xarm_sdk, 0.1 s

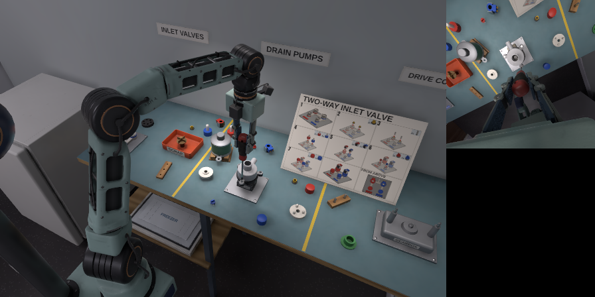R 484 -139 250, 2 1 -100, -24 -97 -1, 33. Base. Camera -159 -410 868, 65 35 -68, 45 -89 -2
arm.set_servo_cartesian([484.0, -138.9, 250.4, -179.4, -0.9, -14.0])
arm.set_gripper_position(202)
base.move(0.0, 0.0, 0.0)

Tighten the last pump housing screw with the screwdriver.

arm.set_servo_cartesian([483.2, -138.3, 251.4, -179.4, -0.9, 2.5])
arm.set_gripper_position(1)
base.move(-0.1, -0.1, 0.0)
